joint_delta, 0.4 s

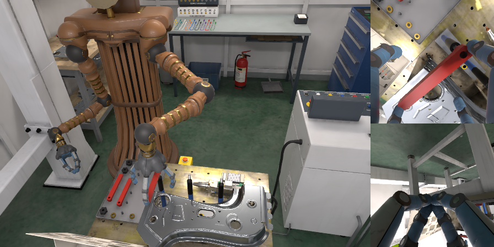R joints 12 -22 20 112 61 -79 -116, 467 -279 -6, 58 58 -58, -7 74 67, 6, tips 0 -14 178, 11 -2 179, 1 11 178, -11 -1 179. L joints 47 81 -82 83 80 -97 30, 776 338 311, 0 -1 -100, -100 8 0, 179, tips 0 94 180, 84 -4 182, 0 -104 177, -81 0 182. Torso joints 241. Base. Camera 1513 615 1233, -78 -12 -62, -12 99 -5

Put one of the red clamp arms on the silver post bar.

R500500500501500500501494t500502499i496499498m500496498r504501498 L502492480498494521499485t500485502i500500500m500521504r500500500 B500500500
